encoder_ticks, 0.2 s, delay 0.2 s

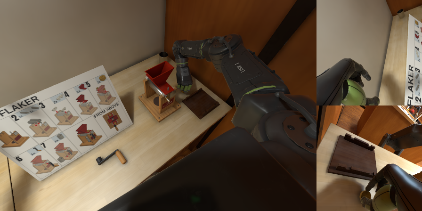R joints 79 37 -120 38 -56 97 12, 455 -409 826, 0 0 -100, -96 28 0, 6, tips 15 30 124, 16 59 125, 6 44 68, -10 40 60, -21 40 55. L joints 100 54 -86 78 104 -68 -19, 579 281 1130, 1 1 -100, -74 68 0, 25, tips 15 -19 125, 15 -74 125, 7 -43 74, -10 -41 66, -21 -39 60. Torso joints 461. Base. Head -29 56. Camera 86 -34 1418, 49 -27 -83, -49 -87 0
2945,2464,681,2481,1405,3150,2185,6,15,30,124,16,59,125,6,44,68,-10,40,60,-21,40,55,3189,2660,1073,2936,3232,1276,1836,25,15,-19,125,15,-74,125,7,-43,74,-10,-41,66,-21,-39,60,461,0,0,2048,1718,2686

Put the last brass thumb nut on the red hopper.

3021,2511,678,2586,1387,3177,2224,0,17,43,120,18,48,121,6,44,64,-10,41,58,-21,41,52,3190,2661,1073,2939,3232,1276,1837,24,15,-19,125,15,-74,125,6,-44,74,-10,-41,65,-21,-39,59,461,0,0,2048,1718,2686
